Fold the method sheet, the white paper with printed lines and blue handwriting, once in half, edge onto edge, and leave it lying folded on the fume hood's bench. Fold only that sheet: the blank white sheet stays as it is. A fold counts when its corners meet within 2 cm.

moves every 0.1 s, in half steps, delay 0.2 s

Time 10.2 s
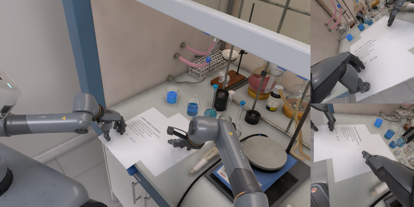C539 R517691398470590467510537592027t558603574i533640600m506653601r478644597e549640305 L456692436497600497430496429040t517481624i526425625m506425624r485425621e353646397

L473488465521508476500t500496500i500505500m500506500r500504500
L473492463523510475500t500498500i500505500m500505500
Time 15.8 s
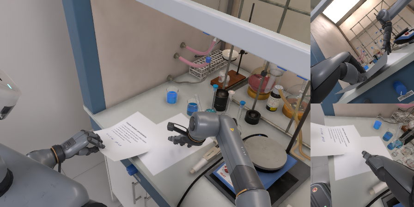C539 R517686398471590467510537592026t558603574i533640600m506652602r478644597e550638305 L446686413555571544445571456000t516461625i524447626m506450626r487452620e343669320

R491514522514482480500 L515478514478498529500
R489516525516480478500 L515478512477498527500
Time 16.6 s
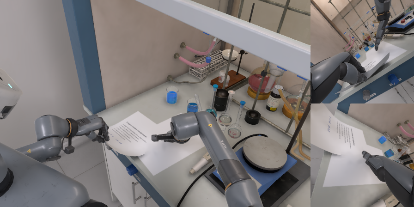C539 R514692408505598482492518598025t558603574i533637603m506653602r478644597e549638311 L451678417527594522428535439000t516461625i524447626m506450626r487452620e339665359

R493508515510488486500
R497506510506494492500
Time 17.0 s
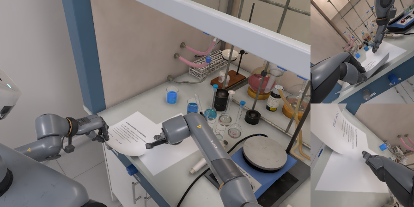C539 R512694412519598492483511598026t558603574i533639601m506653602r478644597e548639313 L450678417526594522428534439000t516461625i524447626m506450626r487452620e340665361

hold
L500500500
R500500500500498500500e504490501
R504502505500496500500e508480504
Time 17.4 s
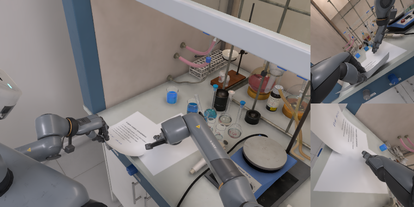C539 R512694412519598493483511598026t558603574i533639601m506653602r478644597e548639313 L451678417526594522428534439000t516461625i524447626m506450626r487452620e340665361

R507502508500494500500e509472508
R508502510500492500500e511458513
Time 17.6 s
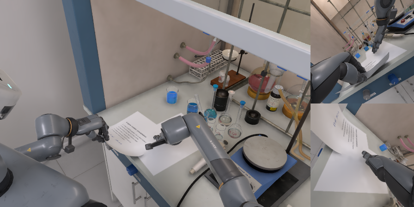C539 R512694412519598493482511598026t558603574i533639601m506653602r478644597e548638313 L451678417526594522428534439000t516461625i524447626m506450626r487452620e340665361

R509506508e511456513
R508518504e504480507
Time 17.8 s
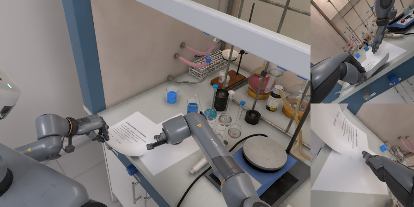C539 R513695413519598493480511597026t558603574i533639601m506653602r478644597e549635314 L451678417526594522428534439000t516461625i524447626m506450626r487452620e340665361

R502526499501498502500 L503498501498500501500
R500520500 L506494504497498503500
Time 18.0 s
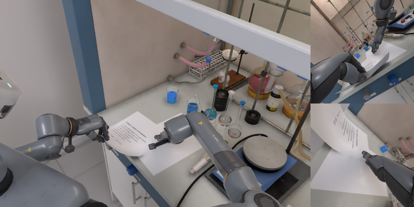C539 R514695414520598494478511597026t558603574i533639601m506653602r478644597e550630316 L451678417526594522428534439000t516461625i524447626m506450626r487452620e340664360

R500512500 L510492509494498506500
Ri500503496 L519484519489498512500
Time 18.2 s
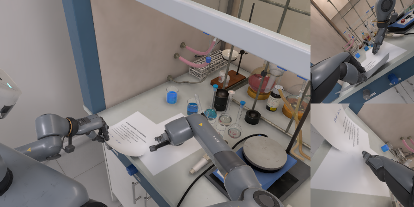C539 R514698414519598494477511597026t558603574i533639601m506653602r478644597e550630316 L451678417526594522428534439000t516461625i524447626m506450626r487452620e340665361

Ri500500499 L529478528485496518500
Ri500501498 L540472537480494522500
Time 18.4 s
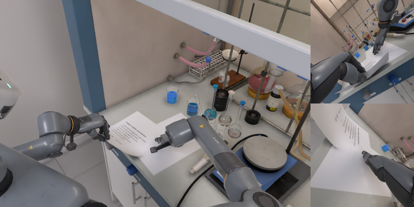C539 R514699414519598495477510597027t558603574i533640600m506653602r478644597e550631316 L452677418524595520428531438000t516461625i524447626m506450626r487452620e342665364

Ri500501497 L545468540479494524500
Ri500501496 L546466541477496527500
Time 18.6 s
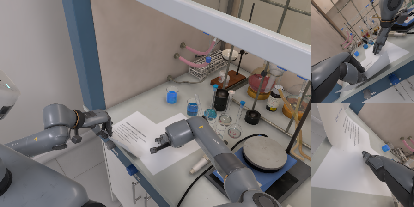C539 R514699414519598495477510597027t558603574i533641599m506653602r478644597e550631316 L453676420519597517427526436000t516461625i524447626m506450626r487452620e347664373

Ri500502496 L544468542476498527500
Ri501503493 L544472542477498525500
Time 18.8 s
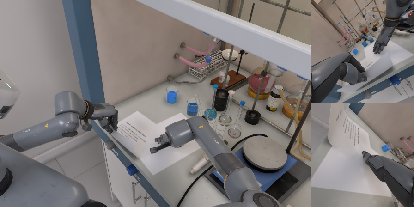C539 R514699414519598495477509597027t558603574i533640600m506653602r478644597e550631316 L457673424511599509427514433000t516461625i524447626m506450626r487452620e357663383

Ri500503496 L545478544480498522500
Ri500501500 L547484545483500518500
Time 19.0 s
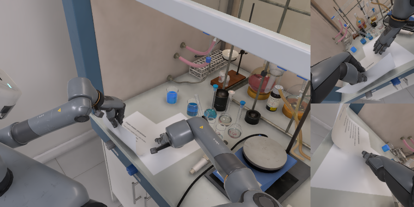C539 R514700414519598495477510597028t558603574i533641597m506653601r478644597e550631316 L463669429498600498428497431000t516461625i524447626m506450626r487452620e367659393

Ri500500502m500499501 L549492545487500513500
Ri500498503m500498501 L547504545494500506500
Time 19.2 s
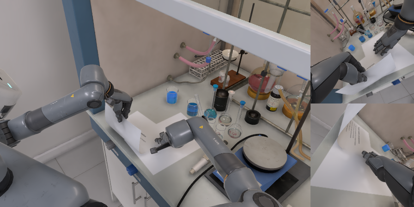C539 R514700414519598495477510597029t558603574i534644593m506654601r478644597e550631316 L467666433490599490429486431000t516461625i524447626m506450626r487452620e377655399

L545514546497500503500
L542522543
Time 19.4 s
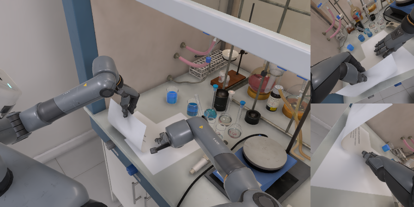C539 R514700414519598494477510597029t558603574i534644594m506654601r478644597e550631316 L473665438484598485430478432000t516461625i524447626m506450626r487452620e385650403

L540526537
L535528535502500499500
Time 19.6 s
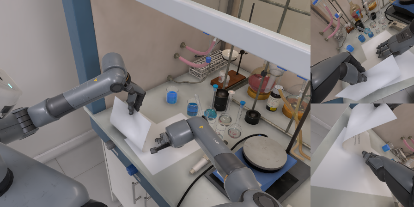C539 R514700414519598494477510597028t558603574i533643596m506653601r478644597e550631316 L477667443482597483430475433000t516461625i524447626m506450626r487452620e391648405

L531526530
Rm500499502 L523522524
